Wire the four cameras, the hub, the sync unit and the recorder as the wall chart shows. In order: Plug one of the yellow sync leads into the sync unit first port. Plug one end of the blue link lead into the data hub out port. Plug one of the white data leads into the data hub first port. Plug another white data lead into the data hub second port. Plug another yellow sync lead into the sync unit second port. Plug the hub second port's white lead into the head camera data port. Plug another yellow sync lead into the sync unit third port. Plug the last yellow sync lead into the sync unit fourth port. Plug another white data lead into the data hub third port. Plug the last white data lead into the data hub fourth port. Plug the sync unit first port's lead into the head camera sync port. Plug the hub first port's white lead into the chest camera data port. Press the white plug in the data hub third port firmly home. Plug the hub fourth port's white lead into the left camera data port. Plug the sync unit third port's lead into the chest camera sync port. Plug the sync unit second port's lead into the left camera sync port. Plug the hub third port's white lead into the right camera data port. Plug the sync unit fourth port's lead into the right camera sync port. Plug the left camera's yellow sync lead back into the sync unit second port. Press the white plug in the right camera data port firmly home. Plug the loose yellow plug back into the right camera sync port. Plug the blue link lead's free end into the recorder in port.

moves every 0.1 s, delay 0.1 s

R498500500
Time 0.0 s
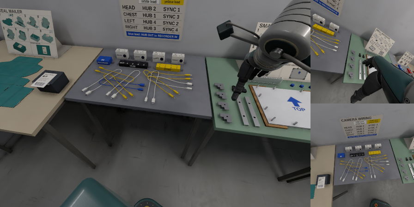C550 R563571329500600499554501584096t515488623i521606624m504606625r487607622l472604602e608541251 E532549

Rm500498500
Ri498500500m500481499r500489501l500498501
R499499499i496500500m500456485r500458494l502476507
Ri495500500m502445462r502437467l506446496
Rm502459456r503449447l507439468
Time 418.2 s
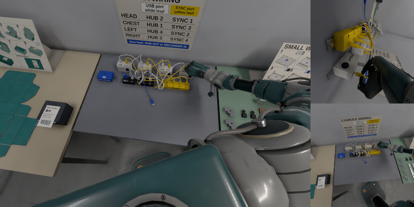C566 R554665386500545589400498501002t517535606i518558609m507545563r490543556l478542550e602584290 E482565

R499492501t500496500i500503499
R499490501500500499500t500498500i499503499
R498491501i499503500
Ri499503500m500499502r500499502l500499501
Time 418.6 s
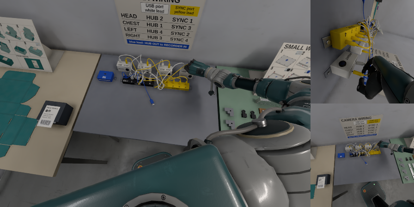C566 R554662387501545589400499502007t517532606i518562608m507545563r490543556l478542550e603582290 E482565

Ri500501500m500499506r500498504l501498505
Rt501500500i500500499m500498507r500496505l500499504
Rt501505500i501494499m500499509r500498509l501498508
hold
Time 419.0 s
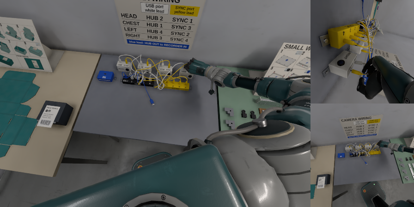C566 R554661387501545589400499501006t517532606i518563608m507543569r490540560l478540554e603582290 E482565

Rt500504500
Ri501495500
hold
Rt500501500i500495500
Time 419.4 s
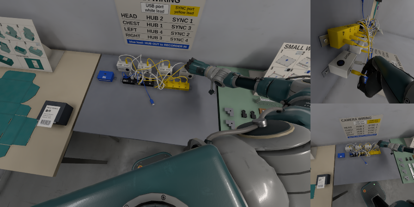C566 R554661387501545589400498501000t517537606i519556608m507543574r490540566l479539560e603582290 E482565

Rt500502500i499500500
Rt500500499i500498499
Rt501504497i501494497m500500498r500500498l500501498
Rt501507496i502491495m500500497r500500497l501500497
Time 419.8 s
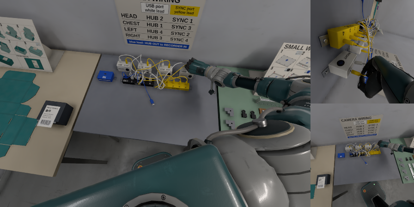C566 R554661387501545589400498501000t517537606i519555608m507543574r490540566l479539560e603582290 E482565

Rt501508496i502491495m500500497l501500497
Rm500500497r500500497l501500497
Rm500500497r500500497
Rt501508496i500491495m500500497r500500497l500500498
